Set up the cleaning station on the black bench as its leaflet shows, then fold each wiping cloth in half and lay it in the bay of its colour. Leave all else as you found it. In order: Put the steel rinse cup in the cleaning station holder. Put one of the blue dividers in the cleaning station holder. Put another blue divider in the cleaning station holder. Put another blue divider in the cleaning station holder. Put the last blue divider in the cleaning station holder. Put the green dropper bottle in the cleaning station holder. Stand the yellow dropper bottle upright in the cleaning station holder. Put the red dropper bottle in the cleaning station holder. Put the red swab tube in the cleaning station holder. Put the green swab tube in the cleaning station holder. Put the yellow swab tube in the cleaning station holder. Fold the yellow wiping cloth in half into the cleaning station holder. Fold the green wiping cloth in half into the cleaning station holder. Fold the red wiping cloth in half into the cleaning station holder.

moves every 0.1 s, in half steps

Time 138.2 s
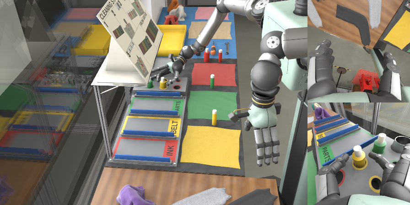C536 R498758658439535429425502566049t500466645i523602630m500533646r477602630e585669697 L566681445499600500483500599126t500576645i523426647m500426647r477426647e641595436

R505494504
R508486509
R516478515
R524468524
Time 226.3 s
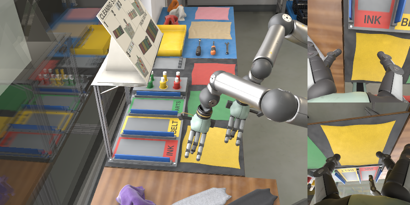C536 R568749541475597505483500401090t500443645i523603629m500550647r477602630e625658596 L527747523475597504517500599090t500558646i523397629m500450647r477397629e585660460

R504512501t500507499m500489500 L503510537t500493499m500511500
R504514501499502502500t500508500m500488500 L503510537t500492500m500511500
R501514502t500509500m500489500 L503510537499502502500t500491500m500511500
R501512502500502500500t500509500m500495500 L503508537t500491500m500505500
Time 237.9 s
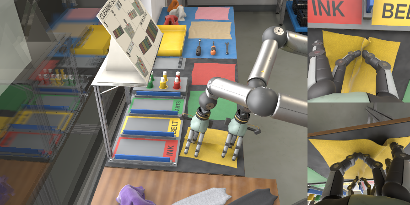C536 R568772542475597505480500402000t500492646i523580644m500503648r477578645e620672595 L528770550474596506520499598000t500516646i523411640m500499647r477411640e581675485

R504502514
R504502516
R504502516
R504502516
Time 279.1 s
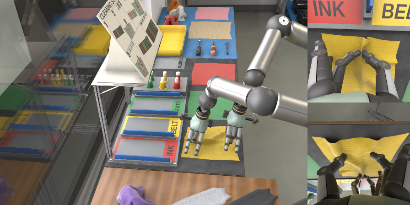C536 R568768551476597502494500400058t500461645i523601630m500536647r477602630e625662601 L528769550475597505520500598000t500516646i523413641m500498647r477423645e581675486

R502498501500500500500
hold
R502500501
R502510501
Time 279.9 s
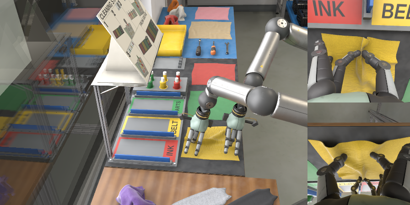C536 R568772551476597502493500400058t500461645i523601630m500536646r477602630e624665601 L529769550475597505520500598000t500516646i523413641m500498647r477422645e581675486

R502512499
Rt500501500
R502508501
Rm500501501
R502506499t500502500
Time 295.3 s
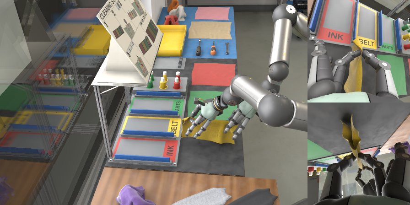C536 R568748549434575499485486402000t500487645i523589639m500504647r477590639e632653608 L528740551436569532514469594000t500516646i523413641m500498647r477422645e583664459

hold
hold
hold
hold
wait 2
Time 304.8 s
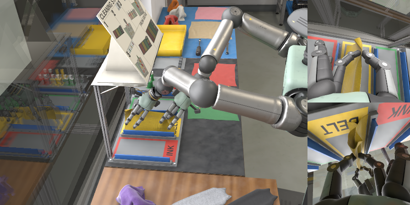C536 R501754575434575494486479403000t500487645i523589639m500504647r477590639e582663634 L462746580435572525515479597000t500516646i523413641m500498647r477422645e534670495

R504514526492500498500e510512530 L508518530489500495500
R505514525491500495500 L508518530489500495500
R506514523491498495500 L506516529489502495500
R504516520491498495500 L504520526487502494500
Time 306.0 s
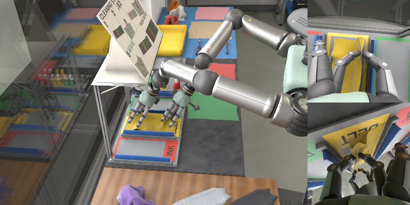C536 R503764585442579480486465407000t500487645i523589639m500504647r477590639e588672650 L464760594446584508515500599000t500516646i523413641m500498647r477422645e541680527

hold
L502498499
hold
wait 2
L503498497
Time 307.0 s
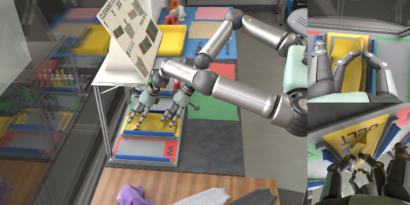C536 R503764585442579480486466407000t500487645i523589639m500504647r477590639e588672650 L464760594446584509515500599000t500516646i523413641m500498647r477422645e540680527

R500480487505500504500 L501482484507500504500
R501472482507502504500e491476474 L501474477510498507500
R503468478509502505500 L500468473514498509500
R501466475510502507500 L499466470514500509500
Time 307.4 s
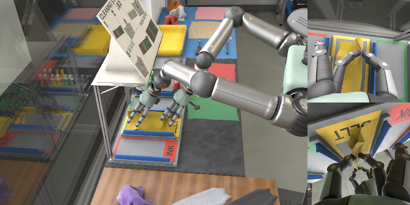C536 R502758581439577485486471405000t500487645i523589639m500504647r477590639e587667646 L463754589441579515515492599000t500516646i523413641m500498647r477422645e537676517

R499466477510502507500 L499468470514500509500
R499468477509502505500 L501472471515498507500
R499468475509502505500 L499470468513498506500
R500468473511502505500 L498472466513498506500
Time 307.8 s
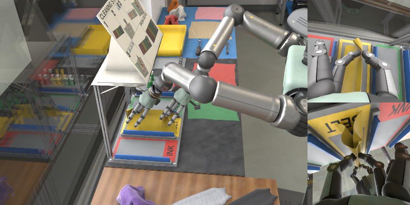C536 R501751576435576491486477404000t500487645i523589639m500504647r477590639e585662639 L463748583437574522514483597000t500516646i523413641m500498647r477422645e535671503

R501472471510502503500 L498474466513500506500e496488451
R499472470510502503500 L496476465511500505500
R499474470510500503500 L497478463510498503500
R499478470508500502500e492484458 L497480463510498503500
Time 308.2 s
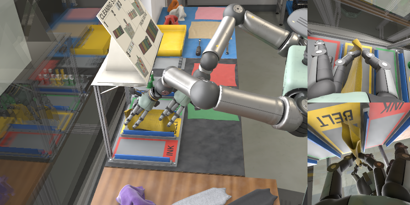C536 R500745570434575497486484402000t500487645i523589639m500504647r477590639e583658629 L461743575434570528514475596000t500516646i523413641m500498647r477422645e535668490

R499482468e491488460 L497482463510500503500
R498486466504502501500 L497484461508500502500
R498486466503500503500 L497488461508498502500
R500490473 L499492470
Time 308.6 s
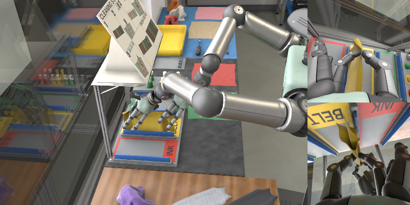C536 R499742562433574499486486402000t500487645i523589639m500504647r477590639e581655621 L460740567433567531514470594000t500516646i523413641m500498647r477422645e535668479

R499494483 L500494481501500502500
L500496492
R502498501
hold
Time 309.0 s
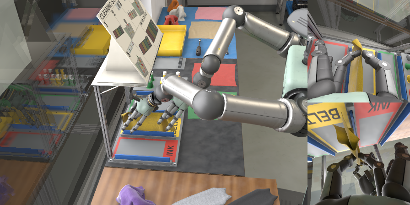C536 R499742561432574499486486402000t500487645i523589639m500504647r477590639e580656619 L460740565432566532514470594000t500516646i523413641m500498647r477422645e536668476

hold
hold
hold
R504496501 L503496503
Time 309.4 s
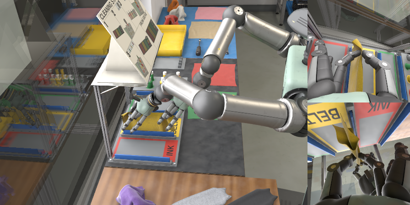C536 R499742561432574499486486402000t500487645i523589639m500504647r477590639e580656619 L460740565432566532514470594000t500516646i523413641m500498647r477422645e536668476

hold
hold
R504498501
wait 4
R503498503496500499500
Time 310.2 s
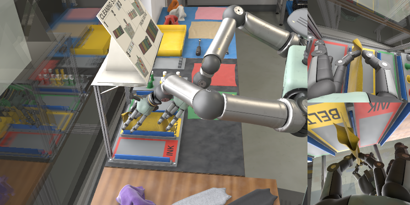C536 R499742561433574499486486402000t500487645i523589639m500504647r477590639e580655619 L460739565432566532514470594000t500516646i523413641m500498647r477422645e536668476

R503496505489500496500
R503496505482498497500
R503498505478498497500 L503498503
R502498507476498495500
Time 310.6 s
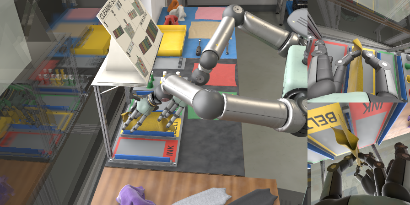C536 R499742562435575488486472405000t500487645i523589639m500504647r477590639e582658627 L460739565432566532514470594000t500516646i523413641m500498647r477422645e536668476

R500496506475498494500
R501496504475496492500e511520545
R501498502478494491500
R501496502480492490500
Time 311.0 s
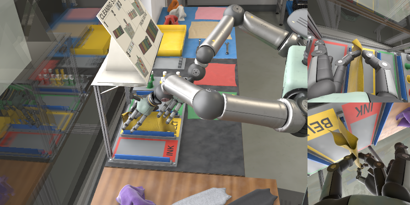C536 R499742562440575473487457411000t500487645i523589639m500504647r477590639e584662637 L460739565432566532514470594000t500516646i523413641m500498647r477422645e536668476

R501496504481492488500
R500496506481492486500
R501498504484490485500
R501498502484488485500
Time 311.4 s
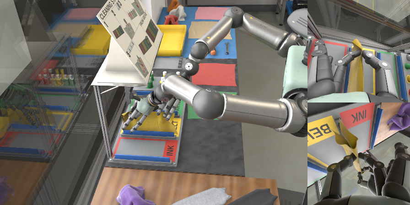C536 R499742562451577459487447416000t500487645i523589639m500504647r477590639e586667644 L460739566432566532514470594000t500516646i523413641m500498647r477422645e536668476

R499496502486488483500
R499498502489488482500
R499498502491486483500
R499498502494490486500
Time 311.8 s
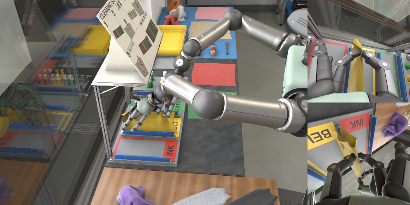C536 R499741563465578449488442419000t500487645i523589639m500504647r477590639e585670644 L460739565432566532514470594000t500516646i523413641m500498647r477422645e536668476

R502498501497494491500
R502498501499496496500
hold
hold
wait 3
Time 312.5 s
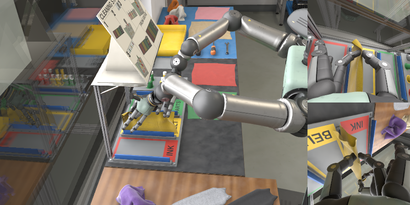C536 R499742563469579447488442420000t500487645i523589639m500504647r477590639e584670643 L460739565432566532514470594000t500516646i523413641m500498647r477422645e536668476

R505504506 L503500505
R505510512 L505504512
R504514520499502502500 L506506521
R504514526 L505508525
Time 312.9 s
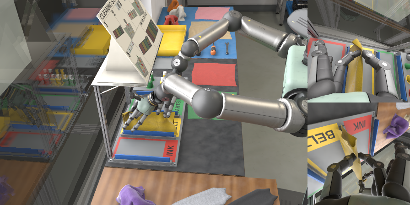C536 R499744566468579448488442420000t500487645i523589639m500504647r477590639e584672645 L460741569432566532514470594000t500516646i523413641m500498647r477422645e535669478

R506514527 L506508529498500501500
R507514525e505502510 L505508531496500501500
R505512525502500501500e506498508 L507510531494500498500
R505510525504500501500 L508510530494500498500
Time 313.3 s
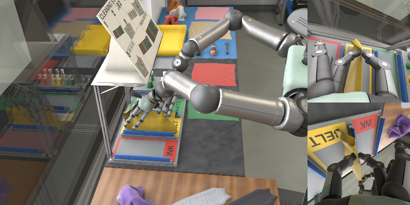C536 R500747571468579448488442419000t500487645i523589639m500504647r477590639e586672648 L461743575433568529514473595000t500516646i523413641m500498647r477422645e534670486

R505512525504502501500 L508512530492502498500
R506514523504502501500 L506512529492502498500
R506518521504500499500 L506514529492500498500
R506520521504500499500 L506516527493500496500
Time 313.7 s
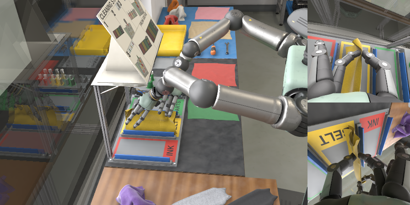C536 R501751576468581451487445418000t500487645i523589639m500504647r477590639e588673650 L462747582434571526514478596000t500516646i523413641m500498647r477422645e534671495

R504520520504502501500 L507518525491502495500
R505520518506500502500 L505518525491502495500
R505518518506500502500 L505518525493500496500
R505520518506502500500 L506520523491500495500
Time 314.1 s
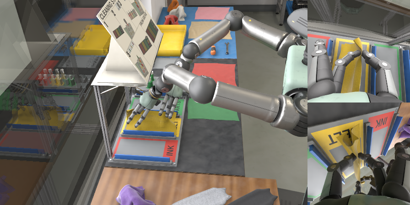C536 R501756581467582454487448416000t500487645i523589639m500504647r477590639e588674652 L463752587437575522514484598000t500516646i523413641m500498647r477422645e535673505

R504522516506502500500 L506524523492502493500
R504522514 L504524520492502493500
R504522514506500502500 L503524518490502493500
R505520512506500500500 L505522518490500493500
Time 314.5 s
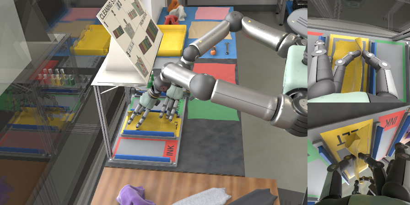C536 R502761584466584458487451414000t500487645i523589639m500504647r477590639e588676652 L463757592442580517515490598000t500516646i523413641m500498647r477422645e536677515

R504516507504500499500 L504516514493500496500
R502512507504502501500 L503512509495500496500
R503506503
hold
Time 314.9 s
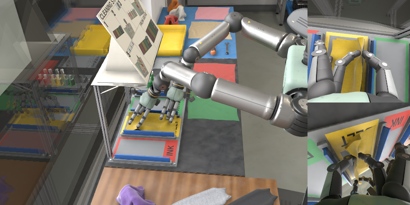C536 R502764586466585460486453413000t500487645i523589639m500504647r477590639e588676652 L464760594444582514514493599000t500516646i523413641m500498647r477422645e538679521

hold
L502498499
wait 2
R501498498 L501498496
R501498496
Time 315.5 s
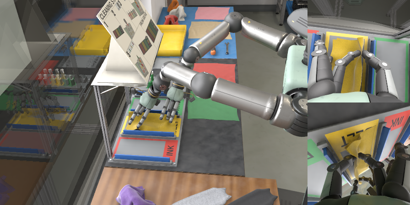C536 R502764586466585460486453413000t500487645i523589639m500504647r477590639e588676652 L464760594444582514514493599000t500516646i523413641m500498647r477422645e538679521

R501498496 L501498496
hold
hold
R500488494 L501488490504500501500
R500474487498500501500 L500478481509500505500
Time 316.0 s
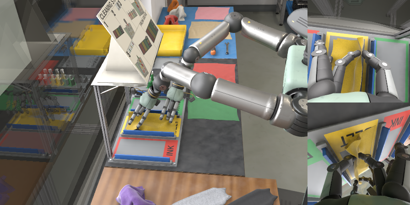C536 R502763585466585460486453413000t500487645i523589639m500504647r477590639e588676652 L464759593444581515514492599000t500516646i523413641m500498647r477422645e537679519

R500462479494500505500e501486496 L498466472513500506500
R499456475494502505500 L499460468515500505500
R499454470494502505500 L499458464517500505500
R499456468494502505500 L497460461520500504500
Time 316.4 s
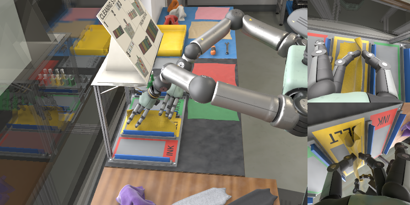C536 R501754580463582456487449415000t500487645i523589639m500504647r477590639e589673652 L463751587440577523515482597000t500516646i523413641m500498647r477422645e535674504

R498458466494502506500 L496466459520498502500
R499458464492502506500 L496468457522498503500
R499460462492504506500 L496470457522500503500
R497464461494504506500 L496472457521500500500e504498426
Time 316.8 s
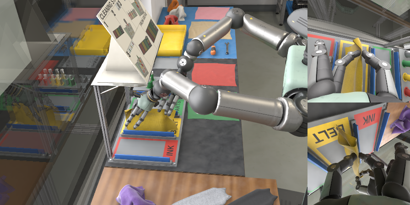C536 R500745572458578453487444418000t500487645i523589639m500504647r477590639e589671651 L462744578439571535515466593000t500516646i523413641m500498647r477422645e534672486

R498470458494504506500 L496476457521500498500
R497474455494504506500e488494479 L496480457522500496500
R496478453496504507500 L495484456523500494500
R496480451496504507500 L495484456521502494500
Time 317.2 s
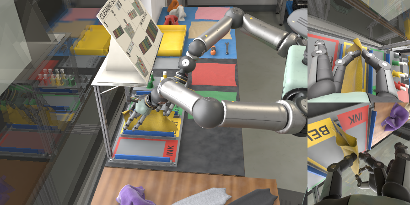C536 R499739562453574452488440421000t500487645i523589639m500504647r477590639e587669647 L460740569440566546513451586000t500516646i523413641m500498647r477422645e535674469

R498484451496502505500 L496488457519502493500
R498490453499502504500 L497490461516502495500
R496500457499502504500 L497496468511502497500
R497508463 L499498477507502498500
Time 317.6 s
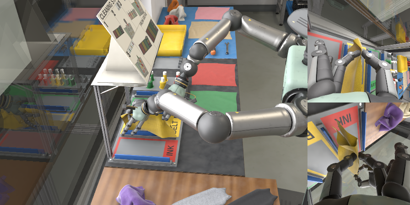C536 R497738552450572451488439422000t500487645i523589639m500504647r477590639e583670641 L459738560444562555512441580000t500516646i523413641m500498647r477422645e538677457

R498520487499498498500 L502502494
R500530506498496493500e493514496 L504502507498500501500
R501528517497496495500e496514501 L506504514493498502500
R502518515499496498500e497514503 L505502512495498503500
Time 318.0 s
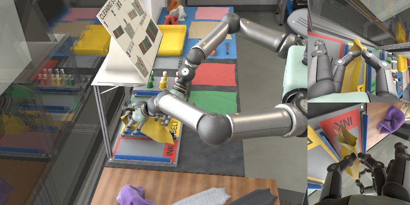C536 R497744551453573450488438422000t500487645i523589639m500504647r477590639e581672640 L459739560444562554512442580000t500516646i523413641m500498647r477422645e538677458

R503510509 L505500506
R504502501501498498500
L502498501
hold
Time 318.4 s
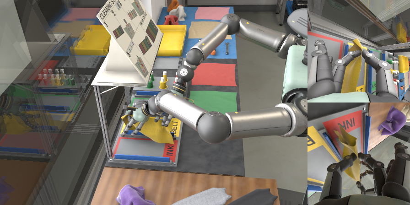C536 R497745552455573449488438422000t500487645i523589639m500504647r477590639e581673640 L459739561443562553512442581000t500516646i523413641m500498647r477422645e538677458

hold
hold
R503498503 L503498503
R503498505 L503496503
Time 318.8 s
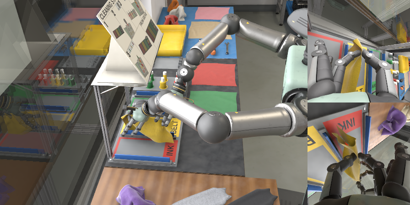C536 R497745552455573449488439422000t500487645i523589639m500504647r477590639e581673641 L459739561443562553512442581000t500516646i523413641m500498647r477422645e538677459

hold
hold
L504498501
hold
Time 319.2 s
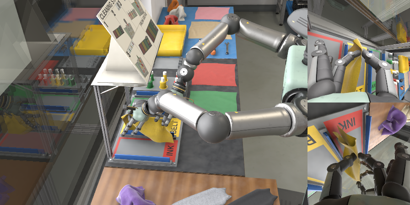C536 R497745552455573449488439422000t500487645i523589639m500504647r477590639e581673641 L459739561443562553512442581000t500516646i523413641m500498647r477422645e538677459

hold
hold
hold
hold
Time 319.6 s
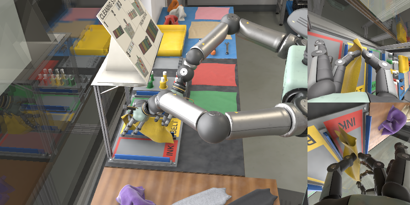C536 R497745552455573449488439422000t500487645i523589639m500504647r477590639e581673641 L459739561443562553512442581000t500516646i523413641m500498647r477422645e538677459

hold
hold
hold
hold
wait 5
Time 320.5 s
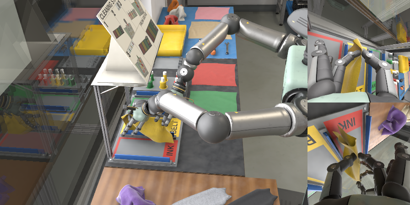C536 R497745552455573449488439422000t500487645i523589639m500504647r477590639e581673641 L459739561443562553512442581000t500516646i523413641m500498647r477422645e538677459

R504500507 L504500507495500503500
R504506516501498498500 L504502514491498503500
R505510525500496494500 L506502523488498505500
R505512531500496494500 L506504527485498508500
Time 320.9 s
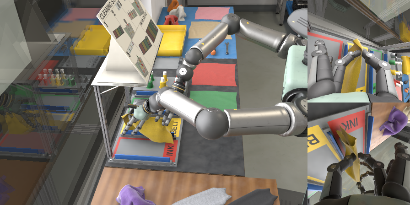C536 R497747555457574448488439422000t500487645i523589639m500504647r477590639e582674642 L460740564441564549513447584000t500516646i523413641m500498647r477422645e537676463

R505514531502496494500 L506506529483498507500
R506516529502496494500 L508506530484496505500
R507514531504496495500 L508506530484498505500
R506512533 L508508530484500504500
